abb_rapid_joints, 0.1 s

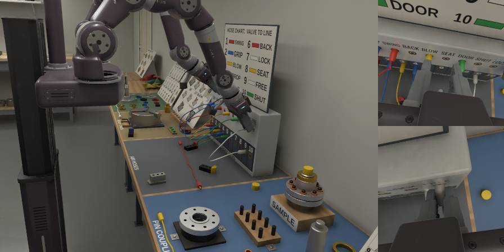R joints -4 36 46 71 16 -6 -13, 588 -159 195, 54 1 -84, 1 -100 0, 13. L joints -26 28 29 103 38 -33 -15, 539 33 297, 75 0 -66, 0 -100 0, 29. Torso joints 920. Base. Camera 23 -1125 550, 31 90 -31, 95 -31 4
T_ROB_R: MoveAbsJ [-4.0,36.4,46.0,70.7,16.2,-5.9,-13.1], vmax, fine, tool0;
T_ROB_R: g_MoveTo 13.4;
T_ROB_L: MoveAbsJ [-26.3,28.4,29.3,103.4,37.7,-32.7,-15.3], vmax, fine, tool0;
T_ROB_L: g_MoveTo 29.4;
Set_torso [920.1];
Set_base [0.0,0.0,0.0];

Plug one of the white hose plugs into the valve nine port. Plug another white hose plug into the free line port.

T_ROB_R: MoveAbsJ [-4.0,37.9,44.7,69.6,17.0,-6.5,-13.8], vmax, fine, tool0;
T_ROB_R: g_MoveTo 0.4;
T_ROB_L: MoveAbsJ [-26.2,28.7,29.2,103.1,37.8,-32.5,-15.4], vmax, fine, tool0;
Set_base [0.1,0.0,0.0];
